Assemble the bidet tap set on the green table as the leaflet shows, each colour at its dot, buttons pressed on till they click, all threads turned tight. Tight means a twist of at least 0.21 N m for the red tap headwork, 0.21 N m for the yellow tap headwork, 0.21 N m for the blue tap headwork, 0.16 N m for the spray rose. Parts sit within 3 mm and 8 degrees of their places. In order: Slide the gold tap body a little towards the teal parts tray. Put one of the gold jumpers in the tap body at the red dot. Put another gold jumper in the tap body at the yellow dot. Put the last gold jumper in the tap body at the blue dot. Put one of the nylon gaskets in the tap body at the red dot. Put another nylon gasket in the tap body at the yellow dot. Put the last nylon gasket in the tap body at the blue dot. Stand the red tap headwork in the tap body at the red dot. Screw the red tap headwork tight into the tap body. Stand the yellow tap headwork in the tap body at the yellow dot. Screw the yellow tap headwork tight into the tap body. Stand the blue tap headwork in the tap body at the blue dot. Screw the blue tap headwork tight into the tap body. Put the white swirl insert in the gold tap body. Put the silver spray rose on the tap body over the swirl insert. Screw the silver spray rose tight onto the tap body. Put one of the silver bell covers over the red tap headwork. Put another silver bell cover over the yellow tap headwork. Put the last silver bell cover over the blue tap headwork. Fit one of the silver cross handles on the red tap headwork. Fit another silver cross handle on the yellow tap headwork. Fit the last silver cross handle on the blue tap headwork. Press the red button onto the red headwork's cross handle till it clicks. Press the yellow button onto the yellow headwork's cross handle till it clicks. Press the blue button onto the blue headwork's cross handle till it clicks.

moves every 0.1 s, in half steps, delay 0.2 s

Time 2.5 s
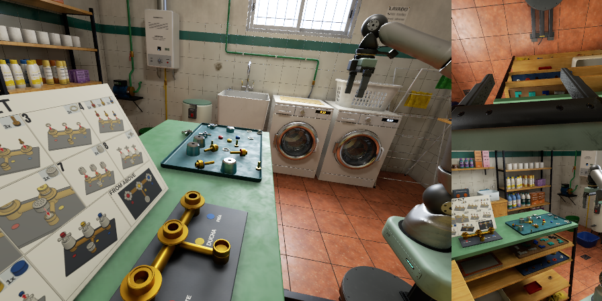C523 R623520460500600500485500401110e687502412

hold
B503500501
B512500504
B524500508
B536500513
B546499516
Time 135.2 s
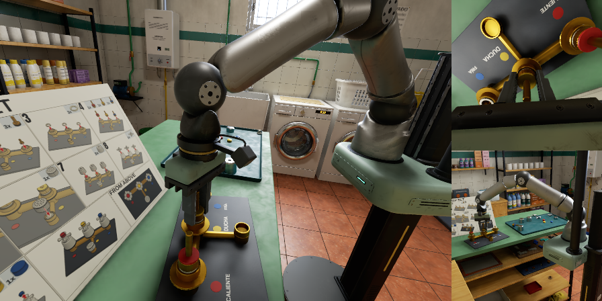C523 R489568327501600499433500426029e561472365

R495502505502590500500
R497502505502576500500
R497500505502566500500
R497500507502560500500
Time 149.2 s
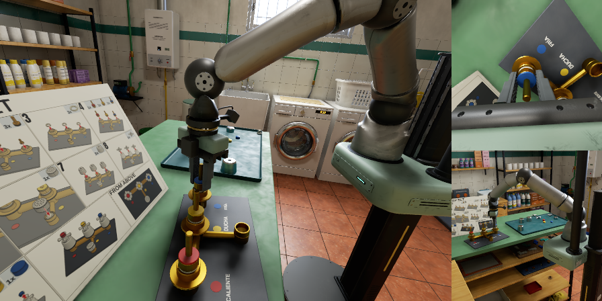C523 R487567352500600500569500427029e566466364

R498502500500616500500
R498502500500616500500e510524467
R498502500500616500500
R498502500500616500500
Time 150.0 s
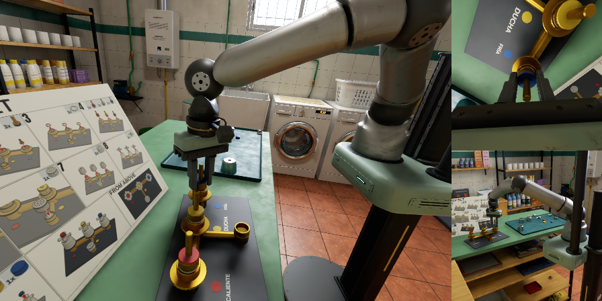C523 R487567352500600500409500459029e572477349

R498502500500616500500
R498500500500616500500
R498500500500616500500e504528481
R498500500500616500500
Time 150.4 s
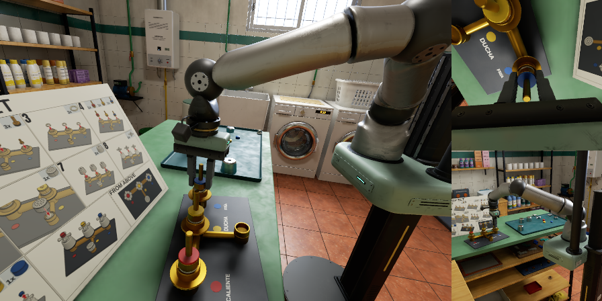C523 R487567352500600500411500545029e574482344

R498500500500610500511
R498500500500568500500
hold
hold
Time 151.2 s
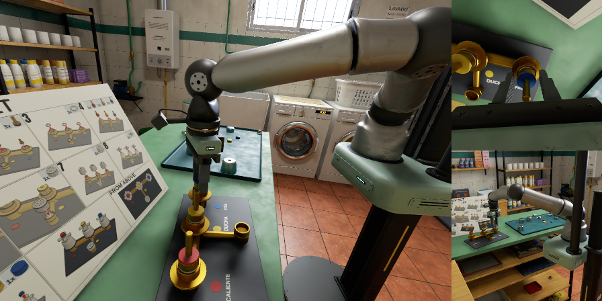C523 R487567352500600500458500591040e574486341

R500500502500386500500e495478515
R500500500500386500500
R500500500500386500500
R500498500500386500500
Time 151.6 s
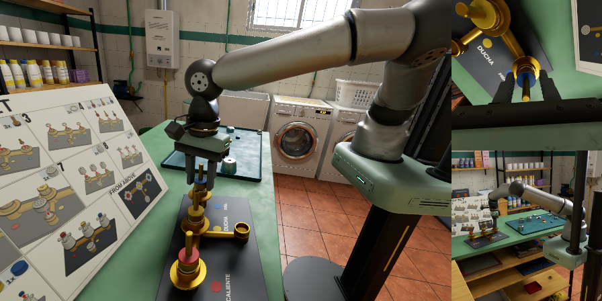C523 R487567352500600500402500519040e573481345

R500500500500386500500e494480520
R500500500500386500500
R498498500500386500500
R500498500500386500500
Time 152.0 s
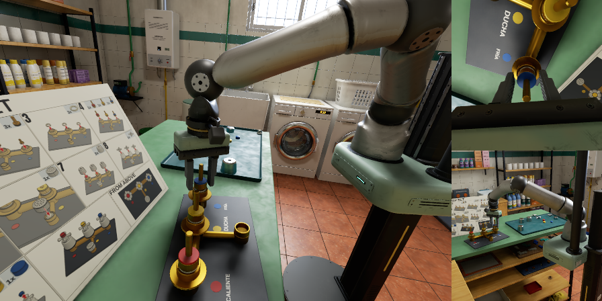C523 R487567352500600500423500436040e571475350

R500500500500386500500e492480524
R500500500500386500500
R500500500500386500500
R500500500500386500500e489484527
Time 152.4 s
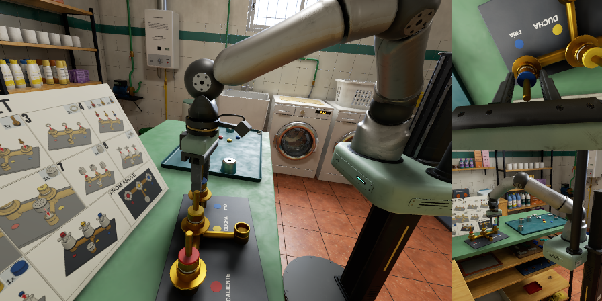C523 R487567352500600500489500401040e570471355

R500500500500386500500
R500500500500386500500
R500498502500386500500
R500500500500386500500e489488527
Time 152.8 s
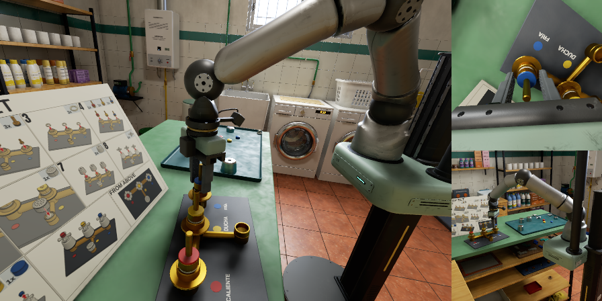C523 R487567352500600500569500428040e567468361

R500500498500386500500
R500500500500386500500
R500500502500394500460
R500500500500436500500
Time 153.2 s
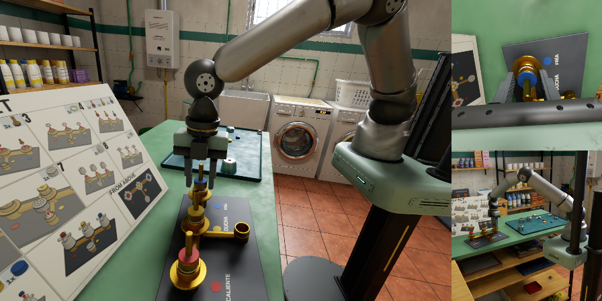C523 R487567352500600500598500518040e564464370

R500500498500478500500
hold
R500500498500508500500
R500500498500550500500e508506480
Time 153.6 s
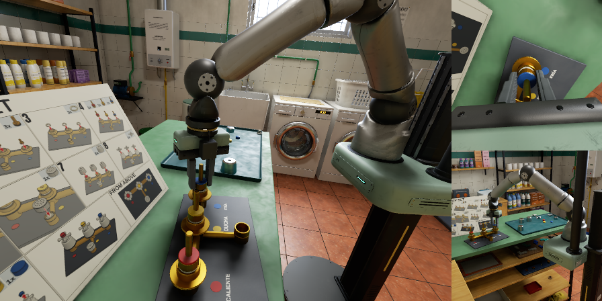C523 R487567352500600500589500546029e563463373

R500500498500594500500
R500500498500612500500
R500500498500616500500e513514465
R498500498500616500500
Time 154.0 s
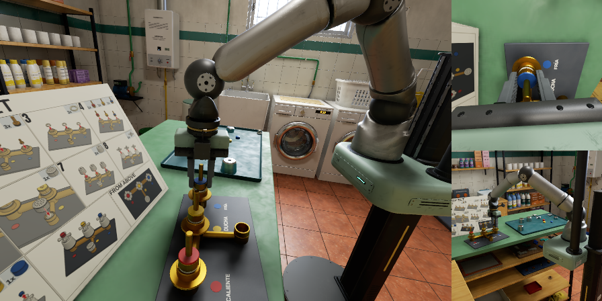C523 R487567352500600500599500490029e565464368

R498500498500616500500
R498500498500616500500
R498500498500616500500e513520465
R498500498500616500500
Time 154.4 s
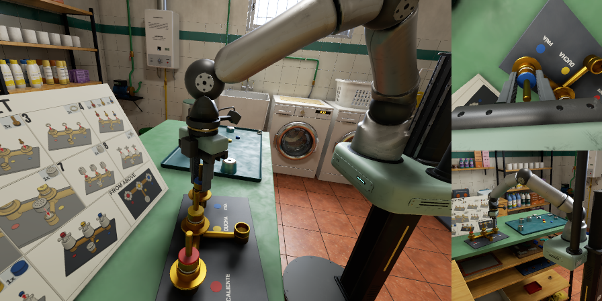C523 R488567352500600500556500417029e567467361

R498500500500618500500
R496500501500618500500
R496500501500616500500e510526467
R496500501502616500500
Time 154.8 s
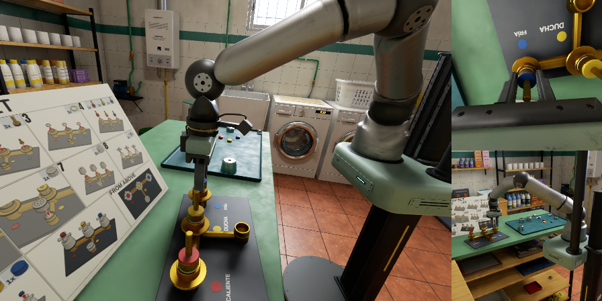C523 R488567352500600500482500402029e569470356

R496500501502616500500
R498500502502616500500
R498500502502616500500e509528474
R498500502502618500500
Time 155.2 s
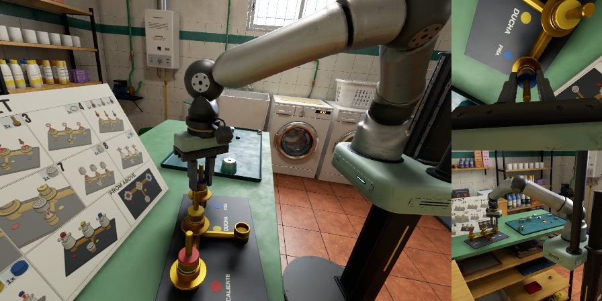C523 R487567352500600500413500450029e571476350

R498500502502618500500
R498500502502616500500e506530478
R498500502502614500500
R500500502500614500500e505528483
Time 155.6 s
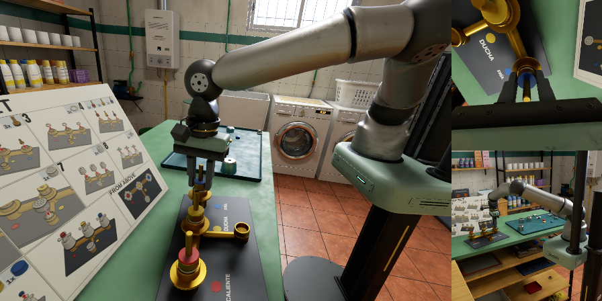C523 R487567352500600500411500546029e573483344

R500500502500606500500
R500500502500566500500
hold
R500500502500504500500
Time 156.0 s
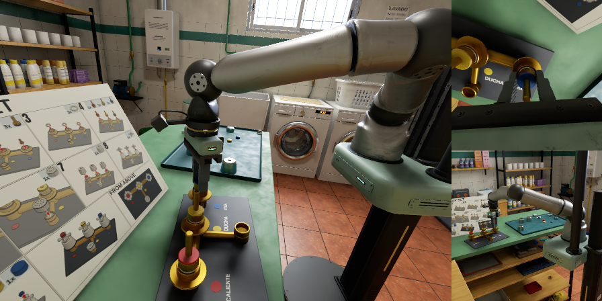C523 R487568352500600500461500592029e574487341

hold
hold
R500500502500500500511
hold
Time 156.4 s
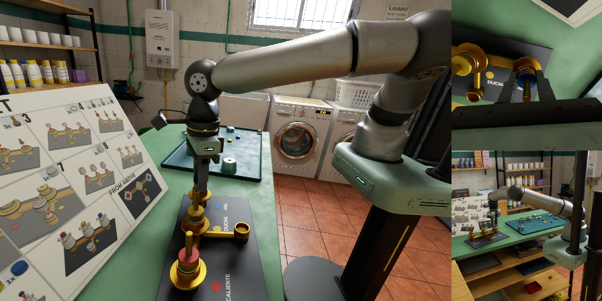C523 R487568352500600500465500594029e574487341

hold
hold
R500500498500490500500
R500500498500450500500e498494502
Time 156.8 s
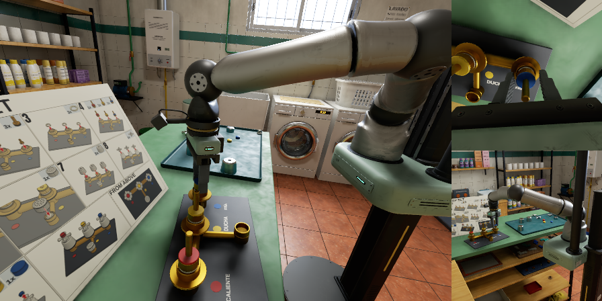C523 R487568352500600500465500594040e574487341

R500500500500408500500
R500500500500390500500
R500500500500388500500e495478517
R500500500500386500500
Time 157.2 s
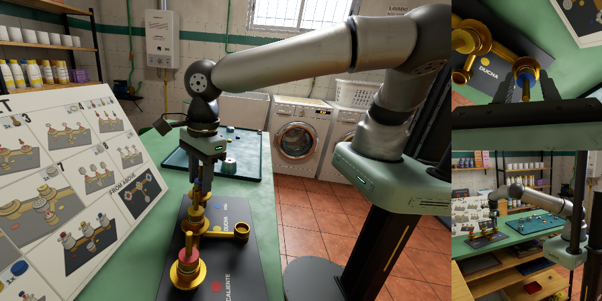C523 R487568352500600500419500559040e574483343

R502500500500386500500
R500498500500386500500e494476520
R500500500500386500500
R500500498500386500500
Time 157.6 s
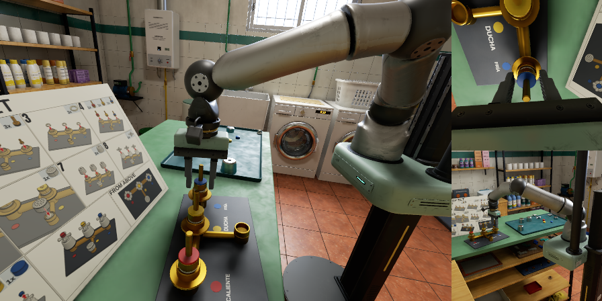C523 R487568352500600500403500476040e572478348

R500498502500388500500e492478522
R500500500500388500500
R500500500500386500500
R500500502500386500500e491482524
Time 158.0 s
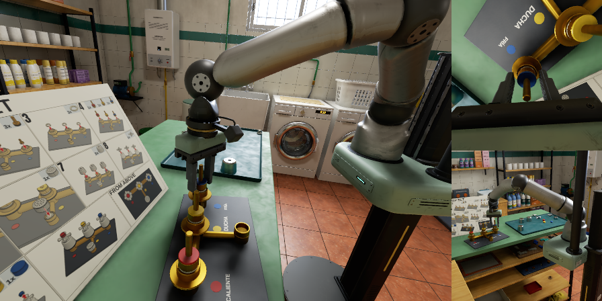C523 R487568352500600500446500416040e571474351

R500500500500386500500
R500500498500386500500
R498498500500388500500
R500500500500386500500e489486527
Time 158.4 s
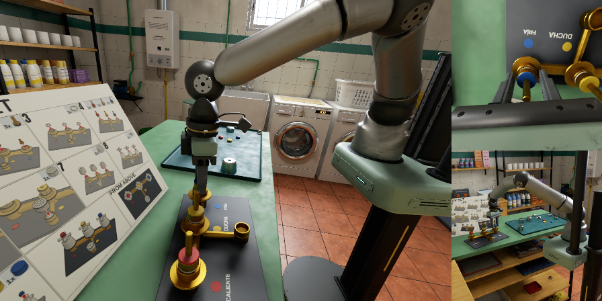C523 R487568352500600500541500409040e568469359

R500500500500386500500
R502500500500388500500
R500498500500388500500
R500500500500386500500e487490529
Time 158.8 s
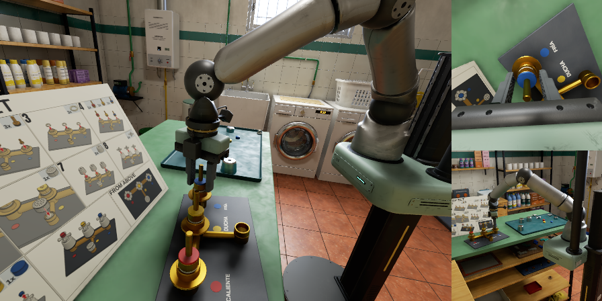C523 R487568352500600500596500472040e565465366

R500500500500394500460
R500500500500434500500
hold
hold
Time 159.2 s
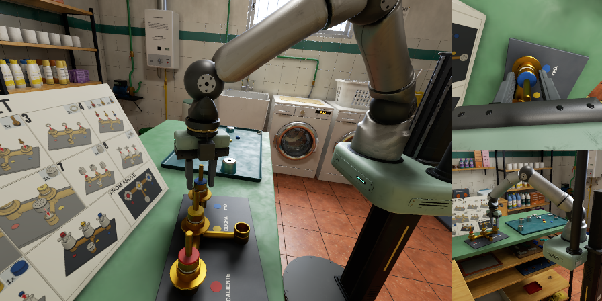C523 R487568352500600500590500543029e563463372

R498500500500508500500
R498500500500550500500
R498500500500594500500
R498500500500612500500e515512464
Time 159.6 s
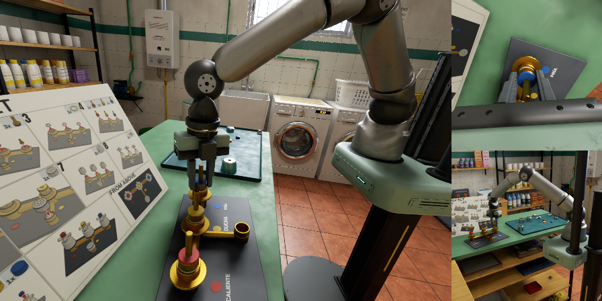C523 R487568352500600500593500537029e563464372

R498500500500616500500
R498500500502616500500
R498500500502616500500
R498500500500616500500e513518465
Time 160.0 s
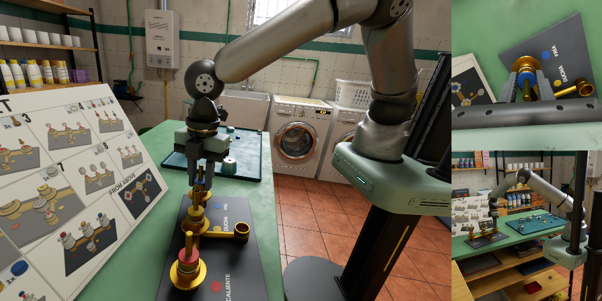C523 R487568352500600500590500456029e566466365

R498500500500618500500
R498500500500618500500
R498500500502616500500
R498500500502616500500e512524469
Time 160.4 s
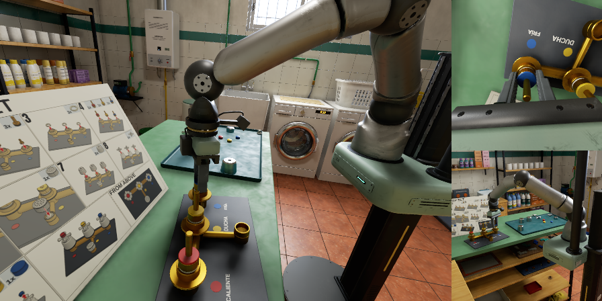C523 R487568352500600500522499403029e568469358

R498500500502616500500
R498500500502616502500
R498500500502616502500e512528469
R498500500502616500500
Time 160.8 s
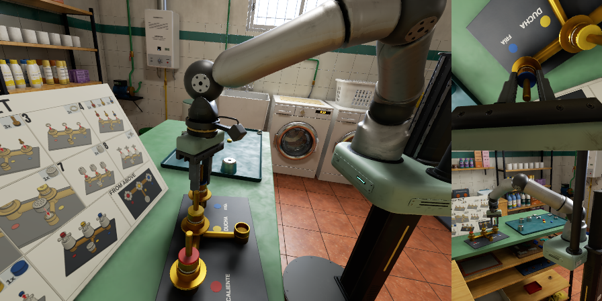C523 R487568352500600499439500421029e570474353

R498500500502616500500
R498500500500616500500e507530474
R498500500500616500500
R498500500502616500500
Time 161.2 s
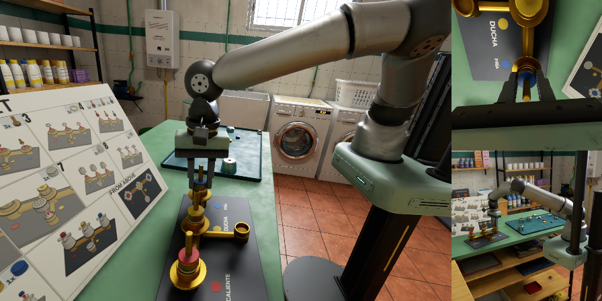C523 R487568352500600499400500507029e573481346

R498500500502616500500
R498500500500616500500e506530480
R498500500500608500500
R498500500500566500500
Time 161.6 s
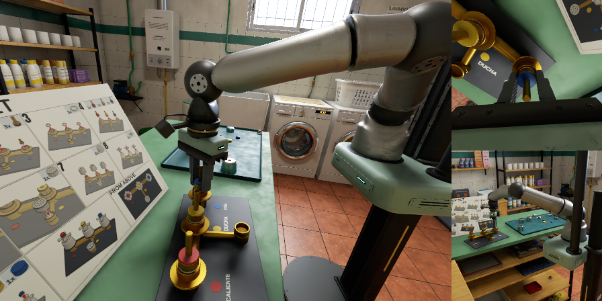C523 R487568352500600500434500575029e574484343

R498500500500522500500
hold
hold
R500500500
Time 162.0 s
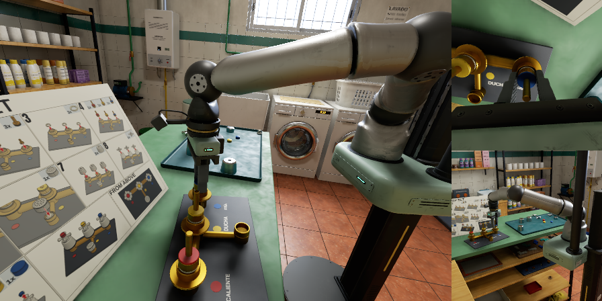C523 R487568352500600500468500595029e574488341

hold
hold
hold
R500500500500500500511
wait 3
R500500500500482500500
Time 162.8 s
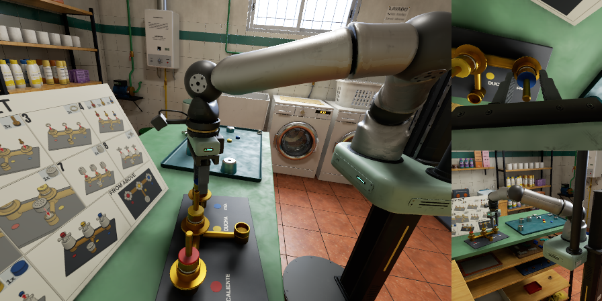C523 R487568352500600500468500595040e574488341

R498500500500438500500
R498500500500402500500e496480513
R500498500500388500500
R500498500500386500500
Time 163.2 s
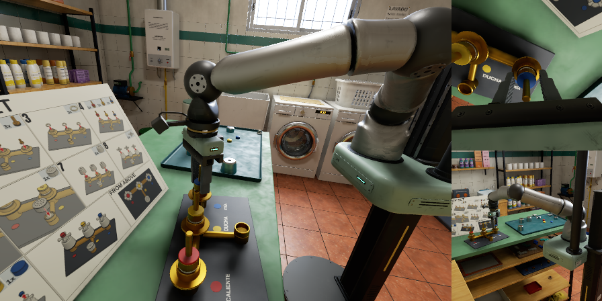C523 R487568352500600500440500580040e574486342

R500500500500386500500e495480515
R500500500500388500500
R500500500500388500500
R500500502500386500500e492476522
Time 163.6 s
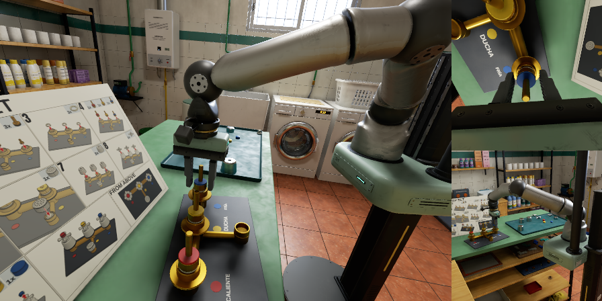C523 R487568352500600500400500496040e573480346

R500500500500386500500
R500500500500386500500
R500498500500386500500e491478524
R500498500500388500500
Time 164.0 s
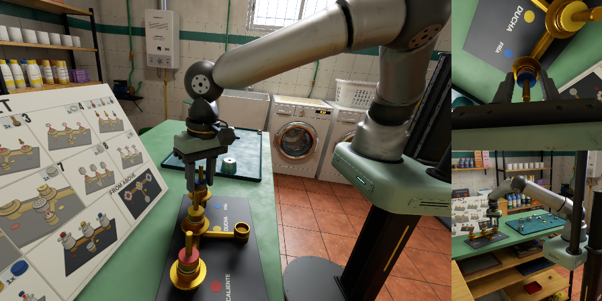C523 R487568352500600500431500428040e571476350

R500500498500386498500e491482524
R500500502500388498500
R500502500500388500500
R500500500500386500500
